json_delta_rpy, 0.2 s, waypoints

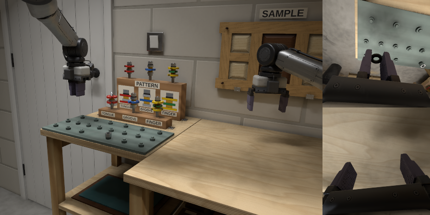R 250 -99 129, 0 0 -100, 0 -100 0, 94. L 357 595 129, 0 0 -100, -40 -92 0, 21. Base. Camera -631 189 325, 97 7 -24, 8 -100 3

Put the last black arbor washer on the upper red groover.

{"right": {"position": {"x": 0.1, "y": -0.2, "z": 0.1}}, "left": {"position": {"x": 41.2, "y": -35.6, "z": 13.0}, "rotation": {"roll": -0.1, "pitch": 0.0, "yaw": 0.0}, "grip": 0.13}}
